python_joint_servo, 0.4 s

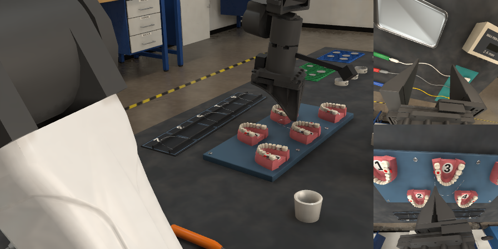R joints -23 2 120 52 87 -27, 290 -410 43, 12 1 -99, -7 100 0, 0. L joints 1 30 73 83 90 -1, 398 297 101, -9 0 -100, 2 100 0, 75. Camera 39 422 380, 48 -79 -38, -86 -50 -5
right.servo_j([-0.404, 0.030, 2.097, 0.907, 1.514, -0.474])
right.gripper.move(0.000)
left.servo_j([0.010, 0.515, 1.271, 1.440, 1.569, -0.012])
left.gripper.move(0.075)

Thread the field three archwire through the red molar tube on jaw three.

right.servo_j([-0.404, 0.020, 2.106, 0.907, 1.514, -0.470])
